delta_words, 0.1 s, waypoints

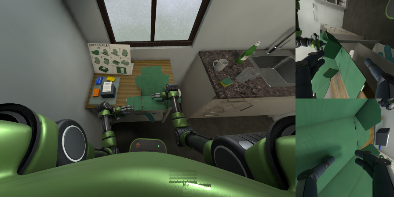R 71 823 432, -71 69 11, -68 -72 10, 50, tips 0 -34 145, 12 33 147, -12 33 147. L -154 827 317, 90 40 19, -39 92 -8, 99, tips 0 59 146, 12 -57 147, -12 -57 147. Base. Camera 864, 0 88 47, 100 0 0

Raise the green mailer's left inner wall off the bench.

R right 2 down 10 near 2 tipaway 0 open 29t500471499i500500500m500500500 L left 4 down 2 away 24 tipleft 1 close 1t500500500i500500500m500500500 B500500500
